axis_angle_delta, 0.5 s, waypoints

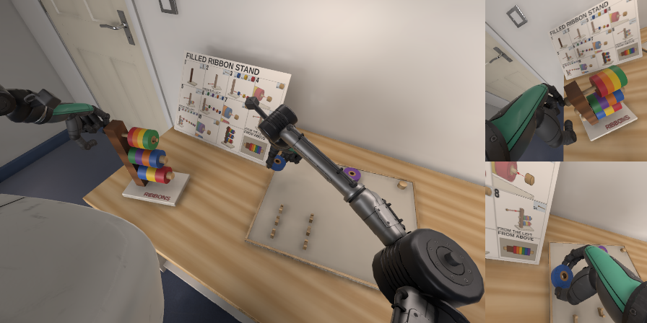R 660 -138 99, 1 27 -96, 75 -64 -17, 45, tips 15 17 124, 24 76 126, 6 76 125, -10 41 58, -21 40 52. L 559 318 208, 0 -18 -98, -100 4 -1, 19, tips 17 -24 106, 17 -71 108, 6 -44 74, -10 -40 66, -22 -39 59. Base. Camera 178 -152 601, 67 17 -72, 20 -98 -4

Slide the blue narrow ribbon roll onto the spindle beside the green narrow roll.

right position: -2.5 7.4 3.3; rotation: 1.00 0.02 -0.05 21.4; gripper: 3.0; thumb: 0.1 1.8 -0.3; index: -0.1 -0.9 -0.1; middle: 0.0 -0.9 -0.2; ring: 0.0 0.1 -0.2; little: 0.0 0.1 -0.2
left position: 0.0 0.0 0.0; gripper: 1.8; thumb: 0.0 0.0 0.0; index: 0.0 0.1 -0.1; middle: 0.0 0.0 0.0; little: 0.1 0.1 0.0
base: 0.0 0.0 0.0
